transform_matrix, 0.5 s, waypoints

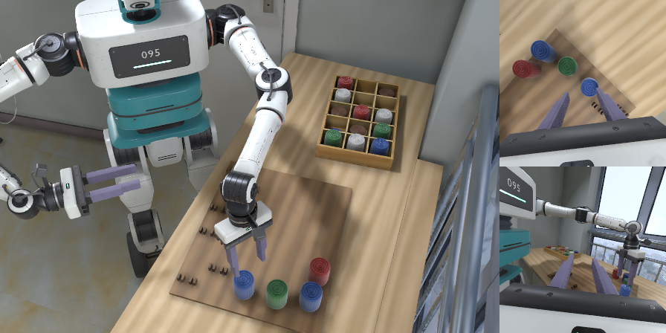R 398 -115 1040, -3 100 0, 100 3 0, 44. L 637 109 897, 11 4 -99, 29 -96 0, 67. Base. Camera 1249 -84 1935, -65 21 -73, 31 95 0
right matrix: 0.000 0.999 -0.034 0.398 0.002 0.034 0.999 -0.115 1.000 0.000 -0.002 1.040; gripper: 0.044
left matrix: 0.951 0.288 0.115 0.637 0.285 -0.958 0.035 0.109 0.120 -0.001 -0.993 0.897; gripper: 0.067
base: 0.000 0.000 0.000

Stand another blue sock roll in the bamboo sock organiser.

right matrix: -0.001 1.000 -0.031 0.398 0.000 0.031 1.000 -0.114 1.000 0.001 0.000 1.040
left matrix: 0.950 0.284 0.129 0.655 0.282 -0.959 0.036 0.092 0.134 0.002 -0.991 0.884
base: 0.000 0.000 0.001
